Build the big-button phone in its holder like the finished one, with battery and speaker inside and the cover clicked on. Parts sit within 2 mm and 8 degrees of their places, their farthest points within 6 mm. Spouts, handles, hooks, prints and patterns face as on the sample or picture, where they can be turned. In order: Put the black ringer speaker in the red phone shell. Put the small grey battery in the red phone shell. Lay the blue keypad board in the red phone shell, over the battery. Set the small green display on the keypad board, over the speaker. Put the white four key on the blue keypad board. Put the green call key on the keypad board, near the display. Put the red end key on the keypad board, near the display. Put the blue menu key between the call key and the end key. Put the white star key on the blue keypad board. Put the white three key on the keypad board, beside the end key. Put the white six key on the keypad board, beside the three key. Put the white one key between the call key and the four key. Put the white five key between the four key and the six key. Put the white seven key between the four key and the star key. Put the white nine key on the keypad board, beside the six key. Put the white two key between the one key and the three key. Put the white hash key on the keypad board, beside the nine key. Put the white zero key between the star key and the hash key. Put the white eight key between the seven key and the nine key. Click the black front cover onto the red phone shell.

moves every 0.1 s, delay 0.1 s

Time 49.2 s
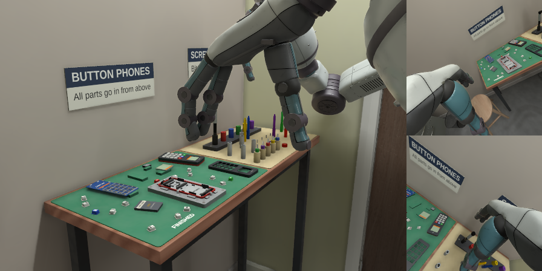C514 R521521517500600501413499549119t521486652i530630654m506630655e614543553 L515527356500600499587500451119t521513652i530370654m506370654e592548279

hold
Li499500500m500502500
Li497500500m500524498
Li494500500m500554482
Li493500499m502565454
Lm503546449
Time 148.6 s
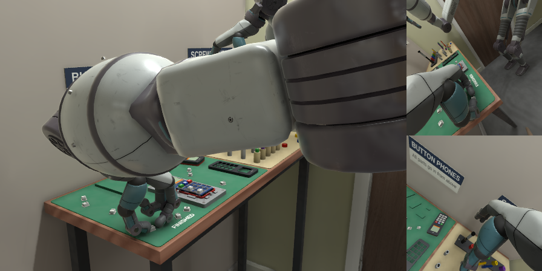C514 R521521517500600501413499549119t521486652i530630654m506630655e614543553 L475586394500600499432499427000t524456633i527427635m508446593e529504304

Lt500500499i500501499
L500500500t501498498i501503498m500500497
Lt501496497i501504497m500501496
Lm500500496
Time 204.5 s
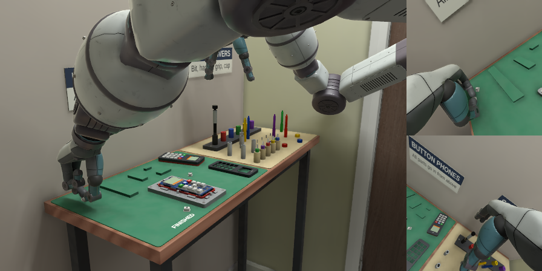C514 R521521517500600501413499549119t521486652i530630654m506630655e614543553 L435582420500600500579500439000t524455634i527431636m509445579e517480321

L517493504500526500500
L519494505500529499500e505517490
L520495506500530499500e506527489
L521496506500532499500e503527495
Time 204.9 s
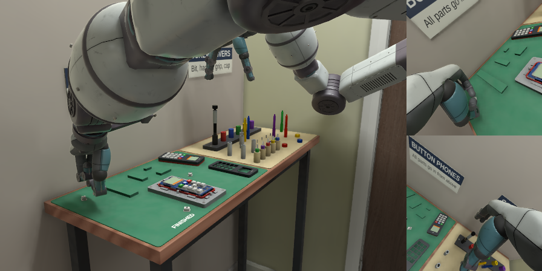C514 R521521517500600501413499549119t521486652i530630654m506630655e614543553 L441579422499600499556500417000t524455634i527431636m509445579e518481318

L522495506500535499500
L525494507501537499500
L526496507501539499500
L526496507500539499500e491509517
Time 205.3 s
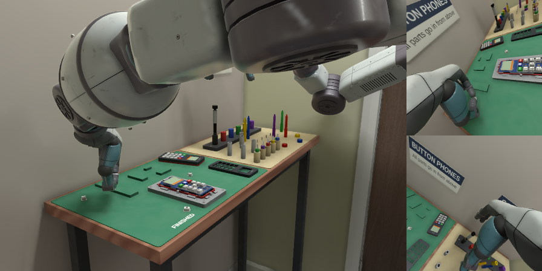C514 R521521517500600501413499549119t521486652i530630654m506630655e614543553 L450577424499600499512499401000t524455634i527431636m509445579e519490317

L526497508500539499500e488505523
L526498509499539499500e488504525
L526499508499539499500e487505528
L527500507499540499500e487505529
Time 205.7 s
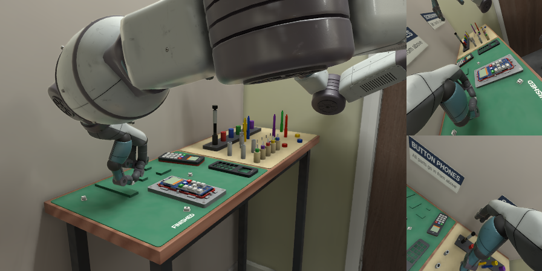C514 R521521517500600501413499549119t521486652i530630654m506630655e614543553 L460575427499600500459500409000t524455634i527431636m509445579e515493324

L526499507499540499500e487503531
L526501507499539499500e487502532
L526501508499539499500e489501531
L527502508498539499500e490501531
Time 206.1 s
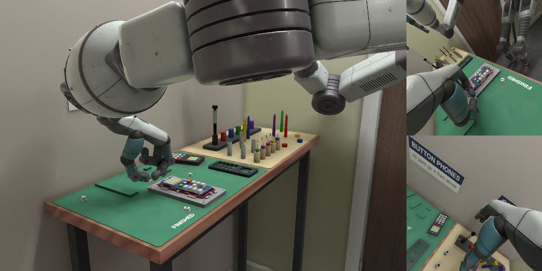C514 R521521517500600501413499549119t521486652i530630654m506630655e614543553 L470575430499600501417499444000t524455634i527431636m509445579e511494334

L527502508498539499500e490500532
L526503507498539500500e491494530
L526503507499540500500e492492528
L525503507499537500500e493493527
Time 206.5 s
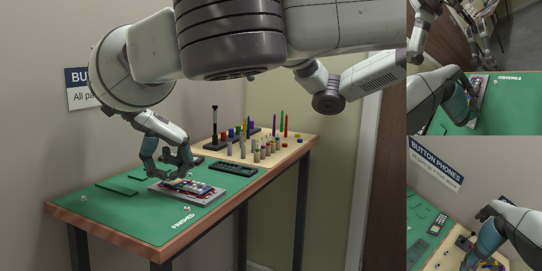C514 R521521517500600501413499549119t521486652i530630654m506630655e614543553 L481576433499600500400499494000t524455634i527431636m509445579e507494345

L522504506498532500500e495497522
L516504504498524500500e496499518
L511505503499516500500
L505503502499509500500
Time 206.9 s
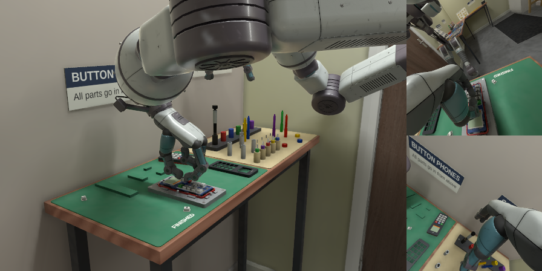C514 R521521517500600501413499549119t521486652i530630654m506630655e614543553 L490577436499600500408499538000t524455634i527431636m509445579e505492354

L502501501
hold
L500500500500500500500
hold
hold
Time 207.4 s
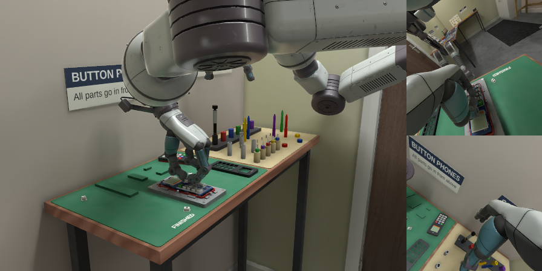C514 R521521517500600501413499549119t521486652i530630654m506630655e614543553 L491578436499600499411500546000t524455634i527431636m509445579e505492356

L502502500
L503503501
L503504501
L502504501
L501504500
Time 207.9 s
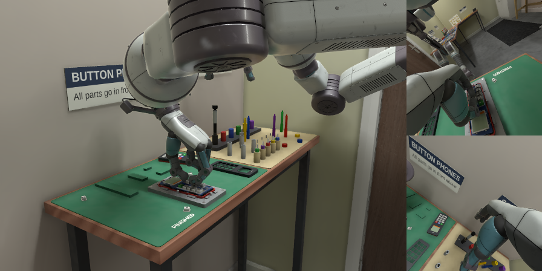C514 R521521517500600501413499549119t521486652i530630654m506630655e614543553 L492579436499600499411500546000t524455634i527431636m509445579e505492356

L500503500
hold
Lt501495498i501503499
Lt500498499i500501499
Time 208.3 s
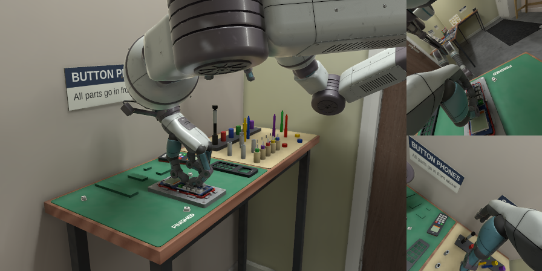C514 R521521517500600501413499549119t521486652i530630654m506630655e614543553 L492580436499600499411500546000t524455634i527431636m509445579e505493356

Lt500501500i500499500
hold
Lt500502500i500499500
Lt500501500i500498500m500501505
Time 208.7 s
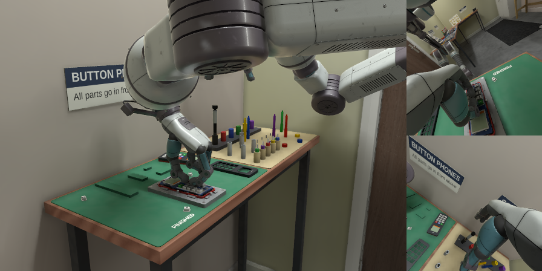C514 R521521517500600501413499549119t521486652i530630654m506630655e614543553 L492580436499600499411500546000t524456634i527430636m509445579e505493356

Lt500499500m500502509
Lm500502509
L500499500m500499508
L500497500
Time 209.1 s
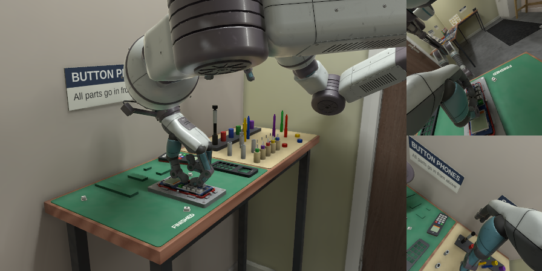C514 R521521517500600501413499549119t521486652i530630654m506630655e614543553 L492580436499600499411500546000t524456634i527428636m509447587e505493356

L500494500m500499503
L501492500m500500502
L501492497500499500500t500503500i499497500
L500494492500496500500t500504500
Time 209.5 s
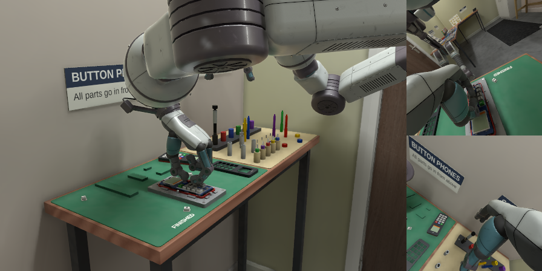C514 R521521517500600501413499549119t521486652i530630654m506630655e614543553 L492578436499600499411500546000t524455634i527428636m509446592e505492355

L499498483500491500500e504496480
L499501471500485499500e508497466
L498504464500481499500e511500458
L499506464500481500500e513502457
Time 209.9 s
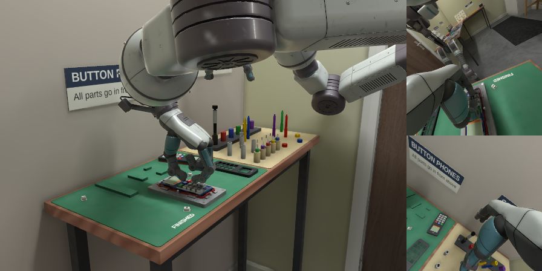C514 R521521517500600501413499549119t521486652i530630654m506630655e614543553 L492577430499600499406500535003t524459634i526425636m509446593e507491348

L499506472500484500500e511502467
L499506481500489500500
L500506490500494499500
L500503496
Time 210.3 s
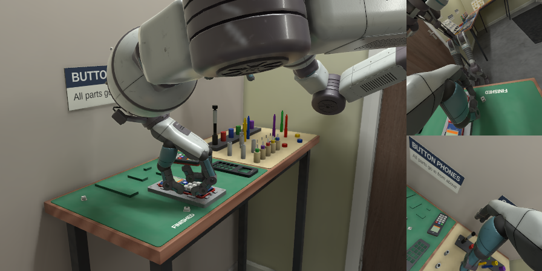C514 R521521517500600501413499549119t521486652i530630654m506630655e614543553 L492579418500600499401500513003t524459634i526425636m509446593e511492334

hold
hold
hold
hold
L500504497
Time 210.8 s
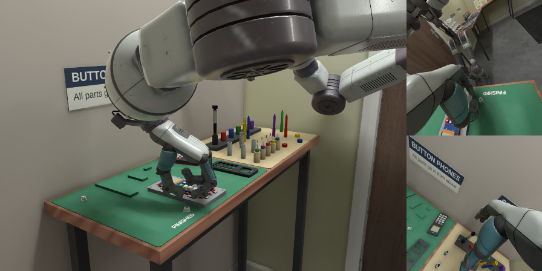C514 R521521517500600501413499549119t521486652i530630654m506630655e614543553 L492580417500600499401500511003t524459634i526425636m509446593e511492333

L499507494
L499510492
L499510494
L500510496
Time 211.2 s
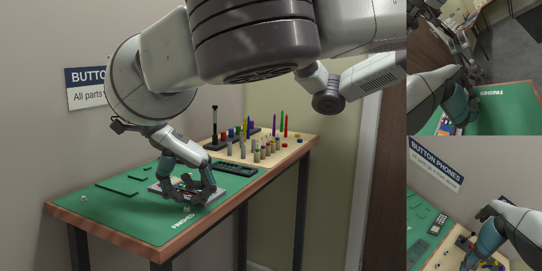C514 R521521517500600501413499549119t521486652i530630654m506630655e614543553 L492583415500600499401500511003t524459634i526425636m509446593e512493332

L500508498
L500505499
L500503500
hold
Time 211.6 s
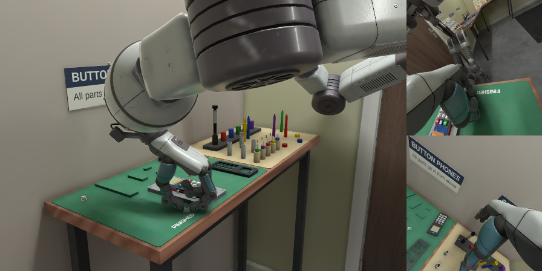C514 R521521517500600501413499549119t521486652i530630654m506630655e614543553 L492586414500600499401500511003t524459634i526425636m509446593e512495331

L500501500t500495500i500504500
Lt500493500i501506500
hold
Lt500500499i500501499
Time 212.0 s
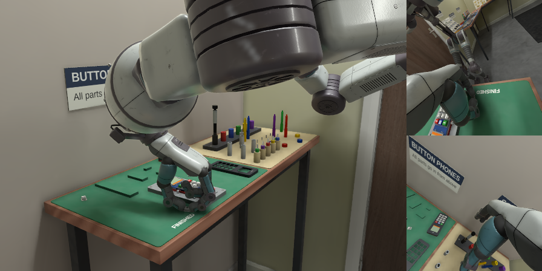C514 R521521517500600501413499549119t521486652i530630654m506630655e614543553 L492586414500600499401500511000t524455634i527428636m509446593e512495332

Lt501498498i501503498m500500499
Lt501496497i501505497m500500496
Lt501495497i501505497
Li501506497m500500496
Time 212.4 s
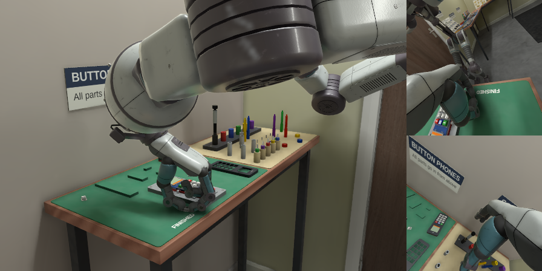C514 R521521517500600501413499549119t521486652i530630654m506630655e614543553 L492586414500600499401500511000t524456633i527429636m509446590e512495332

Lm500500496
Lm500500496
Lm500500496
hold
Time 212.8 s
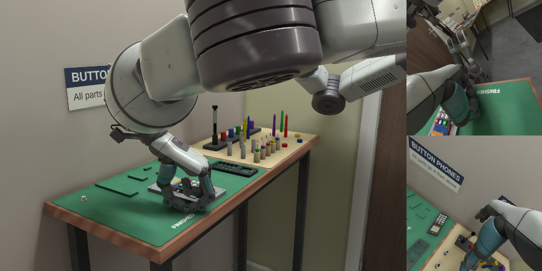C514 R521521517500600501413499549119t521486652i530630654m506630655e614543553 L492586414500600499401500511000t524456633i527429636m509446585e512495332

L500498500m500500496
L500496500
L500493500m500500497
L500491500m500499498
